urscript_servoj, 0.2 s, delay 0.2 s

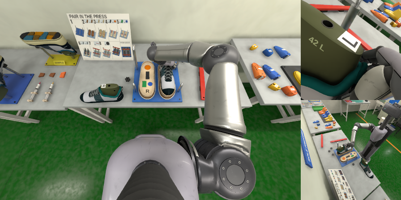R joints 103 15 53 78 -104 -86 158, 596 -115 923, 33 -1 -95, 3 -100 2, 60, tips 9 0 104, 18 73 105, 4 72 106, -10 73 103. Torso joints 793. Base. Head 0 66. Camera 112 -1 1443, 41 0 -91, 0 -100 0
servoj([1.8055, 0.2638, 0.9295, 1.3588, -1.8204, -1.4971, 2.7578])
rq_move(65)
set_thumb([0.009, 0.000, 0.104])
set_index([0.018, 0.073, 0.105])
set_middle([0.004, 0.072, 0.106])
set_ring([-0.010, 0.073, 0.103])
set_torso([0.793])
set_base([0.000, 0.000, 0.0000])
set_head([0.0002, 1.1505])

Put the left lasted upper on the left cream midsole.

servoj([1.8142, 0.2763, 0.9255, 1.3817, -1.8312, -1.4856, 2.7513])
rq_move(113)
set_thumb([0.010, 0.030, 0.102])
set_index([0.018, 0.056, 0.103])
set_middle([0.004, 0.064, 0.105])
set_ring([-0.010, 0.069, 0.103])
set_base([0.000, 0.000, -0.0001])
set_head([0.0018, 1.1496])
